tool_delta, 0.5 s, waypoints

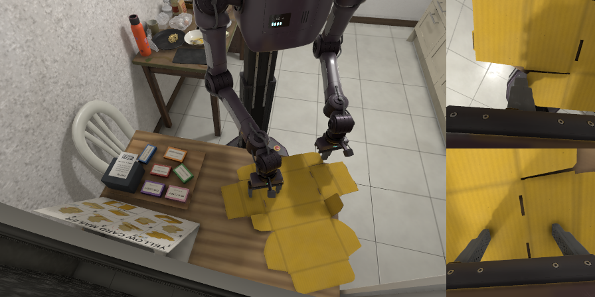R 122 891 376, 1 100 -10, -99 0 -14, 99. L 393 887 530, 2 100 -5, -98 1 -21, 0. Base. Camera 906, -4 83 55, 100 5 0

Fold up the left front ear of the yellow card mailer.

R497500511500500501501 L502520464499501502501 B500500500
